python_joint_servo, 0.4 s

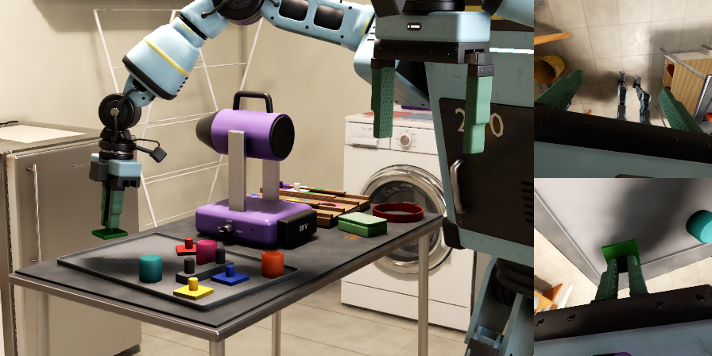R joints -44 137 -13 71 -5 35 137, 463 -618 87, 14 0 -99, -4 100 -1, 15. L joints 109 33 -67 83 -90 115 -130, 526 215 360, 0 0 -100, 0 -100 0, 110. Torso joints 484. Base. Camera 1165 781 483, -60 -78 -20, -79 61 0
right.servo_j([-0.773, 2.389, -0.226, 1.238, -0.079, 0.616, 2.383])
right.gripper.move(0.015)
left.servo_j([1.903, 0.578, -1.174, 1.447, -1.575, 2.002, -2.262])
left.gripper.move(0.110)
torso.move(0.484)
base.move(0.000, 0.000, 0.000)

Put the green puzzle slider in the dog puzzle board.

right.servo_j([-0.480, 2.468, -0.414, 1.732, -0.109, 0.388, 2.406])
right.gripper.move(0.009)
left.servo_j([1.903, 0.578, -1.173, 1.448, -1.575, 2.002, -2.262])
